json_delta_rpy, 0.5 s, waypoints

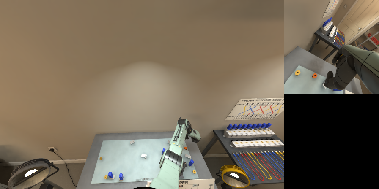R 644 -396 194, -1 1 -100, -3 -100 -1, 21, tips 22 29 128, 23 84 130, 8 53 90, -13 48 80. Base. Camera 117 5 1070, 80 5 -60, 7 -100 0

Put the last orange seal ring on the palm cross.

{"arm": {"position": {"x": 5.1, "y": -5.4, "z": -135.3}, "rotation": {"roll": -0.2, "pitch": -0.7, "yaw": 1.2}, "thumb": {"thumb_x": 0.0, "thumb_y": 0.1, "thumb_z": 0.0}, "index": {"index_x": 0.0, "index_y": 0.1, "index_z": 0.0}, "middle": {"middle_x": 0.0, "middle_y": 0.0, "middle_z": 0.1}, "ring": {"ring_x": 0.0, "ring_y": -0.1, "ring_z": -0.4}}, "base": {"forward": 0.1, "left": 0.0, "turn_left": 0.0}}
